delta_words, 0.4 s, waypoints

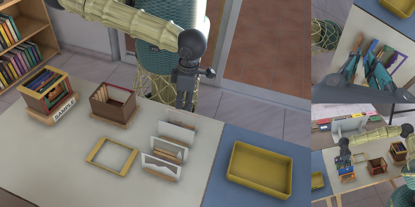R 98 612 583, 0 100 1, -22 1 -98, 20. Camera 804, 0 73 69, 100 0 0

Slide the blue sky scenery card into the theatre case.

R left 20 down 35 near 30 cw 10
